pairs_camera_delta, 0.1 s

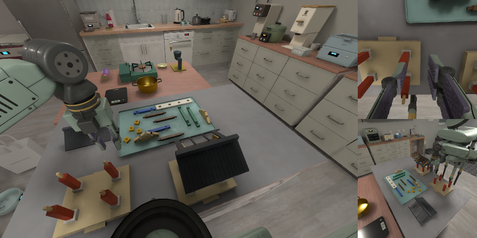R -215 75 398, 1 72 69, 96 -21 21, 34. Base. Camera 1333, 0 -72 -70

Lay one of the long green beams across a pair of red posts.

position x=+32 y=-33 z=+28 rotation rx=+0.2 ry=-0.4 rz=-0.3 grip=-1 | base forward=+0 left=+0 turn_left=+0.0
